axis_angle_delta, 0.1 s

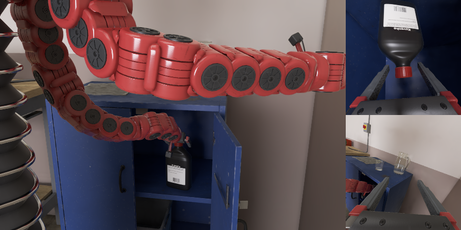R 683 -195 1068, 37 93 -7, 92 -36 18, 80. L 680 217 684, 65 49 -58, -60 80 0, 80. Camera -174 -748 1187, 62 73 -27, 76 -65 -1

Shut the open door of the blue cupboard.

right position: -0.1 -0.1 -0.4; rotation: -1.00 0.00 0.00 0.7
left position: -0.3 -0.2 0.3; rotation: -0.90 0.41 -0.12 0.1; gripper: 8.0
